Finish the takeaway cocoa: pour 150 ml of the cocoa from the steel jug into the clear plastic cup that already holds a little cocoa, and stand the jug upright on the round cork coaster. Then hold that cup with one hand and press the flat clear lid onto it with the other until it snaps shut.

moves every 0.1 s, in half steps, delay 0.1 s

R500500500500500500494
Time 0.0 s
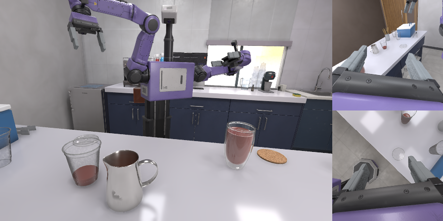C517 R426491423529590468429498430094e478452488 L570496465419507442449540576094e632508578

R498506499500498500500
R495518496498496499493e498504483
R491540489498488496500e498508459
R484564482498482493494e490514437
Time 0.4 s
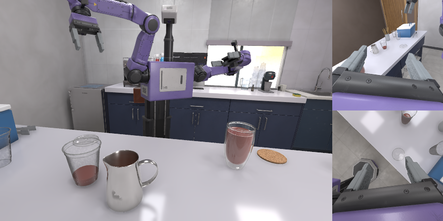C517 R426492422530590468430498429081e478452488 L570496465419507442449540576094e632508578

R476588472498474490500e475514424
R470608467498468490494e456514419 L498500499
R467622465496464489500e441514417
R466628466495462488493e431520414
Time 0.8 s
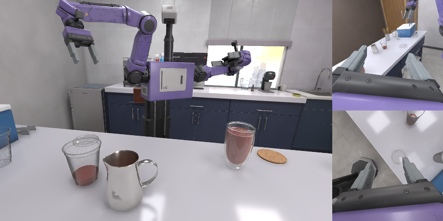C517 R422506418539588472441500419069e475454477 L570496465419507442449540576094e632508578

R466630466495462488500e424528413
R466630466495464488494e420536412
R467630465496464489500e416546414
R467628465496462489494e413556417
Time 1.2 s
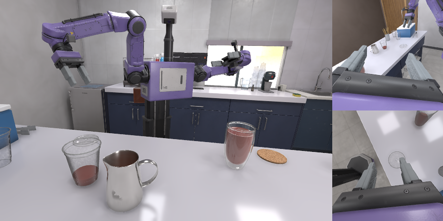C517 R417527413550584479459502409056e463458463 L570495465419507442449540576094e632508578

R466628466495462488500e410566420
R466628466495462488500e410576427
R466626469495466488500e415582434
R469622472495468491500
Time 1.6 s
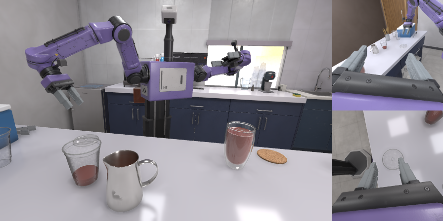C517 R412548407560579489480502402050e448467450 L570496465419507442449540576094e632508578

R475610477495476493500
R483594483498482496500
R491572489498490499500
R495548496
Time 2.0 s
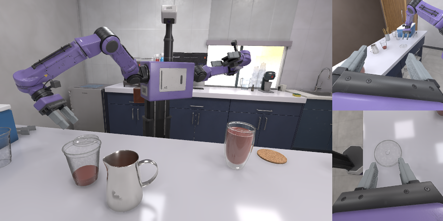C517 R408565403564576496494501400050e436480442 L570495465419507442449540576094e632508578

R498528499e499520489
R500512500
hold
hold
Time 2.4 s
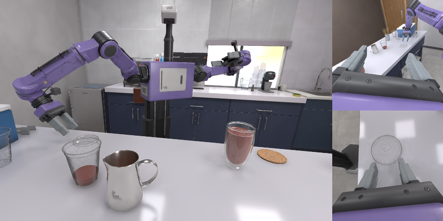C517 R407570403564577497495500400050e435485440 L570495465419507442449540576094e632508578

hold
R502506501
R503516500
R507530501
R510540501
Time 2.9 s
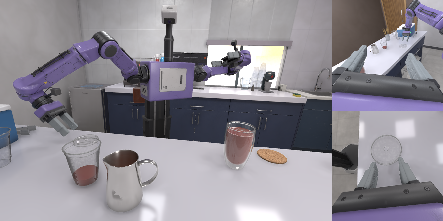C517 R407571403564577497495500400050e435485439 L570495465419507442449540576094e632508578

R517538501
R523530501
R534516500e528502492
R545506499e536494494
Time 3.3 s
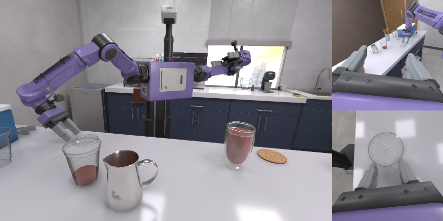C517 R410577403564577497495500400050e435488438 L570495465419507442449540576094e632508578

R564500499500500497500e548486496
R579500496
R593502494
R599502494500500497500
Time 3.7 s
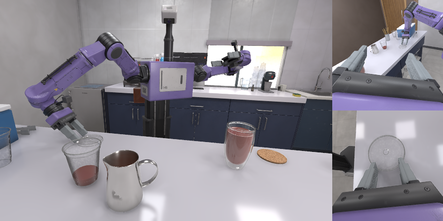C517 R418578403565576497495500400050e442486437 L570495465419507442449540576094e632508578

R603502495501500496500e565480507
R603502495501500496500e563482508
R604502493501500496500e563484511
R604504493501500496500e559484513
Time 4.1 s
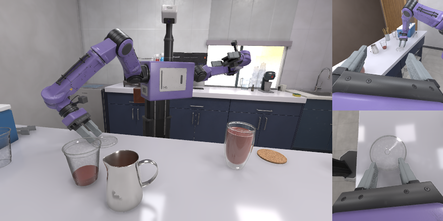C517 R434577402566575496495499400050e452482438 L570496466419507442449540576094e632508578

R604504493501500496500e558486515
R604504493501500496500e555486515
R603504495501500496500e554488516
R600504495e550488518
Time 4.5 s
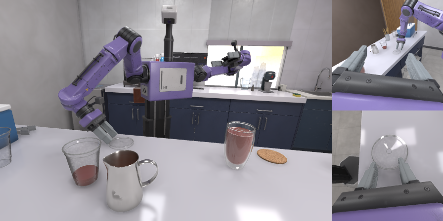C517 R451577401568574496495499400050e462479441 L570495466419507442449540576094e632508578

R592502496501500496500e546492517
R579502496
R559502495
R538502498
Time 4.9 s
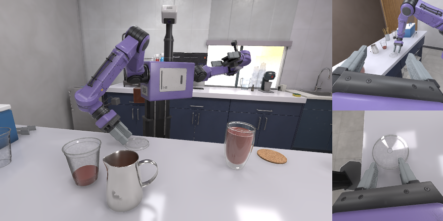C517 R466577400569572496495499400050e470477444 L570495466419507442449540576094e632508578

R520502498
hold
hold
hold
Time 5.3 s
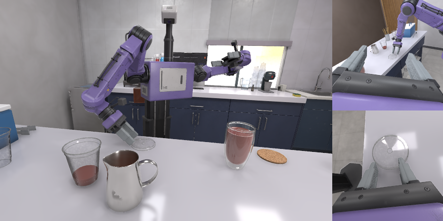C517 R471577400569572496495499400050e472477445 L570495466419507442449540576094e632508578

R498496499
R494490498500500500503
R487478497502504501500
R483466496502510501503
R481460492502524504500e509472526
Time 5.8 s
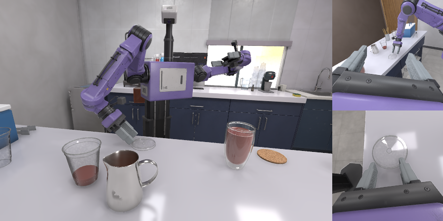C517 R470576400569572496494500400056e472476445 L570496465419507442449540576094e632508578

R480462486502538510504e523470535
R483468480503556513500e542470543
R482474475504568517503e554472550
R483476473504574517500e563478555
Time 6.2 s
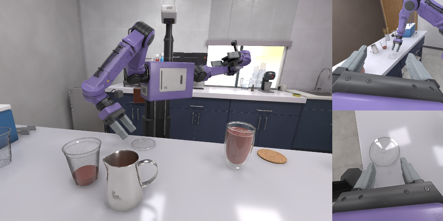C517 R467570398563576482472500404063e474471450 L570495465419507442449540576094e632508578

R482478472504578517504e558476562
R481478473503578518500e541468566
R479480475503580518503e525462570
R478480476503578518500e513460568
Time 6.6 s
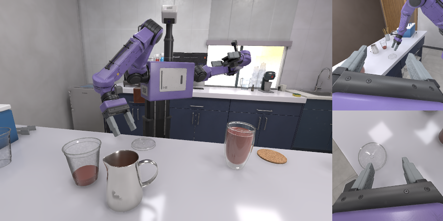C517 R464566393543582461434498425070e483467460 L570495465419507442449540576094e632508578

R478480479504574517500e504464564
R483484486503554513500e474462544
Re439458527
Re407456511
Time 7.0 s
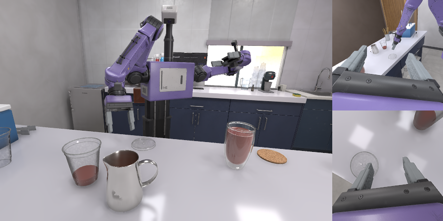C517 R461563390519585451412493454070e484461470 L570496466419507442449540576094e632508578

Re394460505
R498500499e391468503
R498498496500508503504e421480504
R494492492502530507500
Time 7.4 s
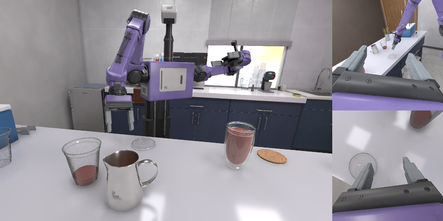C517 R461563390517585450410492456072e469454471 L570495465419507442449540576094e632508578

R489486488504546511500e580512517
R491486489502540510500e574512515
R497492495e520502507
Re473492501
